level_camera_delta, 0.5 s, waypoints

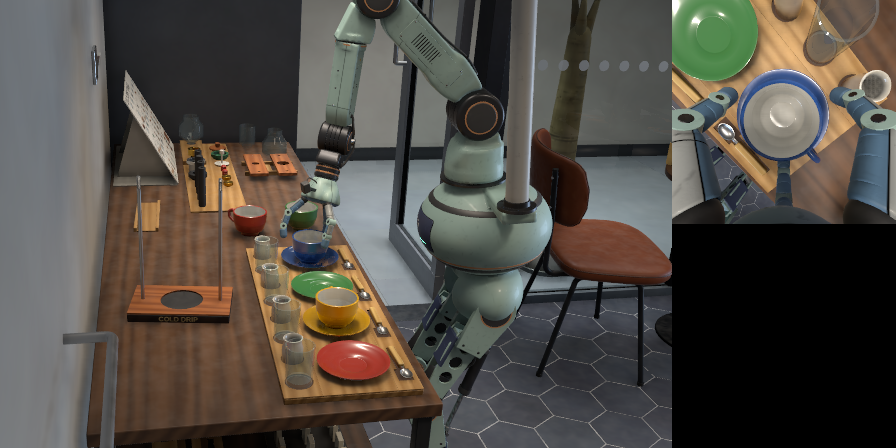R -21 763 1807, -20 91 -37, -54 21 82, 113, tips 0 -65 147, 56 32 147, -56 32 147. Base. Camera 834, 2 37 93, 100 -5 0

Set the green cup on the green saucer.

R490458581509514489501t500499500i501501500m500500500 B500500500
